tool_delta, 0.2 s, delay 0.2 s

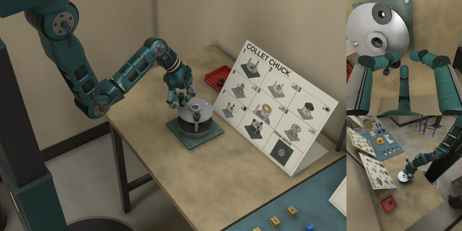R 4 1122 1216, 1 100 1, -100 1 8, 23, tips 0 -19 152, 18 10 152, -17 10 152. Base. Camera 2101, -1 70 71, 100 1 0

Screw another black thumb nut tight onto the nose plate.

R478489502500500493503t500497501i501500500m499500500 B500500500
